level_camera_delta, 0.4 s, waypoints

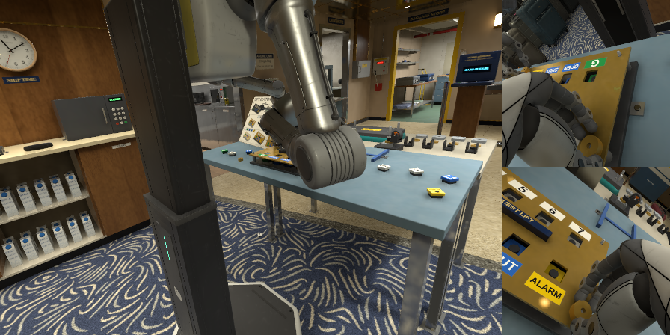R 180 283 835, -1 100 0, 76 0 65, 16, tips 16 34 133, 26 67 134, 6 65 134, -11 47 60. L 101 281 1160, -1 100 1, 12 -1 99, 26, tips 15 -30 133, 26 -72 135, 7 -73 135, -11 -45 61. Base. Camera 1196, -3 33 94, 100 9 0

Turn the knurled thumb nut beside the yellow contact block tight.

R500499503500572498503t500499500i500502500m500501500r500500500 L498501503500397500501t500501501i499500500m500502500r500501510 B500500500
